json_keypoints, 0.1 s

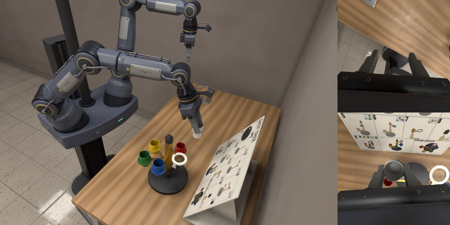R 627 109 256, 35 14 -93, 36 -93 0, 39. L 332 413 357, -1 0 -100, 62 -79 0, 64. Base. Camera 956 -454 816, -51 60 -61, 75 66 2
{"right": {"points": [585.0, 92.5, 367.0, 616.1, 136.6, 255.8, 637.4, 82.0, 255.6]}, "left": {"points": [332.8, 413.3, 477.1, 357.6, 379.9, 356.9, 305.8, 446.2, 357.3]}, "base": [0.0, 0.0, 0.000]}

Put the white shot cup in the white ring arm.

{"right": {"points": [591.3, 37.0, 367.7, 626.0, 76.0, 256.7, 642.3, 27.9, 256.5]}, "left": {"points": [332.7, 412.9, 477.3, 357.4, 379.6, 357.1, 305.7, 445.8, 357.5]}, "base": [0.1, 0.2, 0.000]}
